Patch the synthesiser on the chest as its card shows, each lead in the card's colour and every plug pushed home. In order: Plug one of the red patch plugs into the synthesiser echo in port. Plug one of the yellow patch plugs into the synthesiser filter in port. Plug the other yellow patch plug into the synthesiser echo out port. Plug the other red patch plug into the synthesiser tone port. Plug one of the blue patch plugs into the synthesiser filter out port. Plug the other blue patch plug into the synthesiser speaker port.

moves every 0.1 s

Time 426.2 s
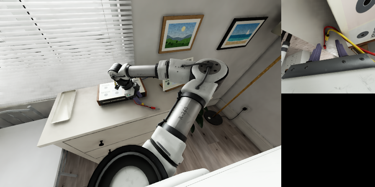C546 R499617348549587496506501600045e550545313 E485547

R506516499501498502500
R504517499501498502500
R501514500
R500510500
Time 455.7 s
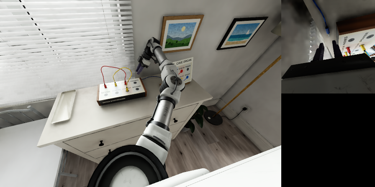C546 R492608411452586487528501404028e534573331 E485547

Re501488499
R500500500e501481498
Re500480498
Re499481498
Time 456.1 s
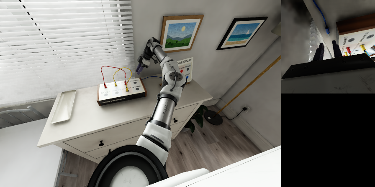C546 R492608411452587487528501404028e534566330 E485547

Re497480498
Re495480499
R500500500e493481500
Re493482499
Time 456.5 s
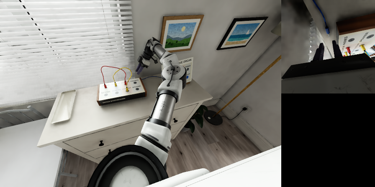C546 R492608411452586487528501404028e532558329 E485547

Re491482500
R500500499e490482500
Re489484500
R501500500499500500500e486486500
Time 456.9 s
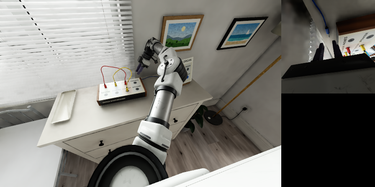C546 R492608411452587487528501404028e528551329 E485547

Re486488501
R500500500500500500500
hold
hold
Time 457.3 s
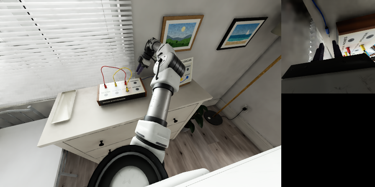C546 R492608411452586486528501404028e525548329 E485547

hold
R498508499500500500496
R497516498
R497526497e510513502
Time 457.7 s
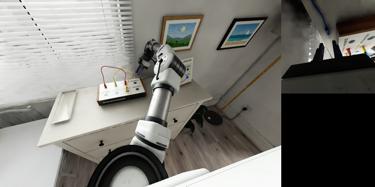C546 R492611411452586486528501404024e526549329 E485547

R497532497499499500500e512521501
R498531499e510523502
R499525500e507519502
R500517500e507514500
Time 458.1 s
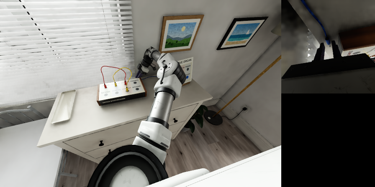C546 R491623410452586485529500404024e530557330 E485547

R500511500e505510500
R500506500e502505500
Re500500499
R500502500500500499500
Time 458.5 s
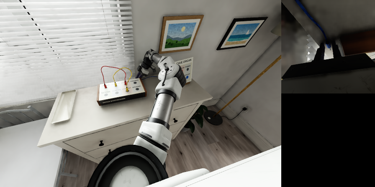C546 R491626410451586486529500404024e531559330 E485547

R500502500500500499476
hold
hold
hold
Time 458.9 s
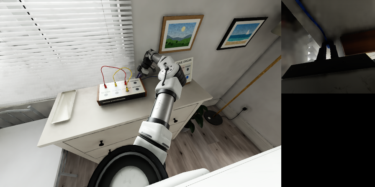C546 R491626410452587486528500404013e531559330 E485547

hold
hold
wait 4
R500494499
R501483499500499501500
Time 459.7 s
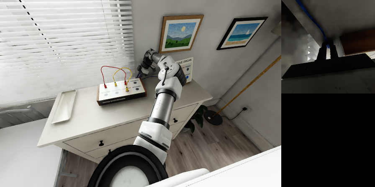C546 R491624410452587486529500404012e531559330 E485547

R502469499504496504500
R504460498507494507500
R506452496510492506500
R507447495511491501500
